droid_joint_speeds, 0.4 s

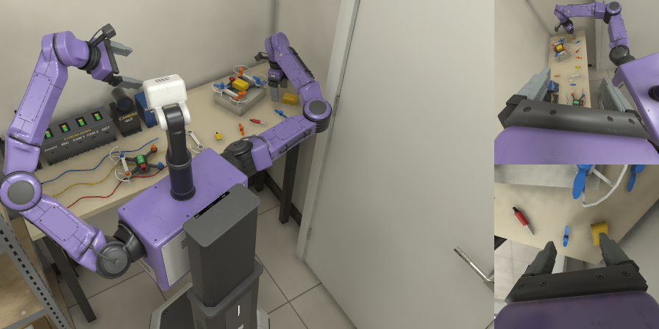R joints 65 110 121 88 46 131 -88, 288 -670 84, -11 -4 -99, 35 -94 0, 82. L joints 146 24 97 74 131 93 -74, 305 -62 512, -6 -78 -63, -86 36 -37, 94. Torso joints 628. Base. Camera -637 470 1318, 46 -48 -75, -71 -71 2

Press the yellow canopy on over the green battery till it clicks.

[-0.10, -0.14, -0.03, -0.39, -0.11, -0.11, -0.34, 0.13, 0.00, 0.00, 0.00, 0.00, 0.00, 0.00, 0.00, 0.00, 0.000, 0.000, 0.000, 0.000]
